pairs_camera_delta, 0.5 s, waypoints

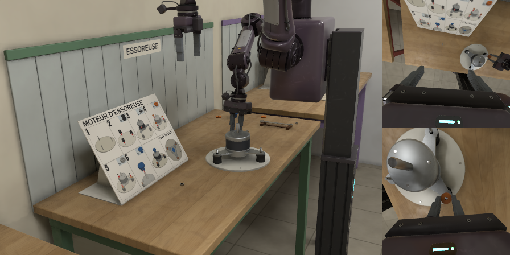R 189 9 1674, -6 98 19, -78 -16 61, 26. L -7 -233 1271, 4 95 31, 44 -29 85, 110. Base. Camera 619, -3 -95 -31

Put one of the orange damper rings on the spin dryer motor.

R: position x=+1 y=+24 z=+9 rotation rx=+0.0 ry=-0.1 rz=+0.1 grip=-4 | L: position x=+0 y=+0 z=+0 | base forward=+0 left=+0 turn_left=+0.0
